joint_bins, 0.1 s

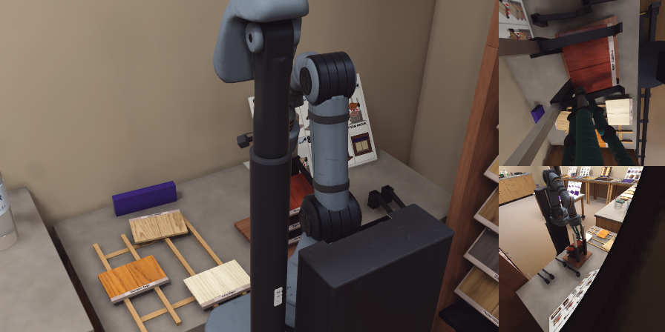R joints 50 -38 5 124 -6 42 33, 492 -178 200, 26 0 -97, -84 -50 -22, 27. Torso joints 704. Base. Camera -566 495 1037, 73 -43 -53, -51 -86 0

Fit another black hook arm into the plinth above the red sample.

128 128 127 128 128 129 128 88 128 128 128 128
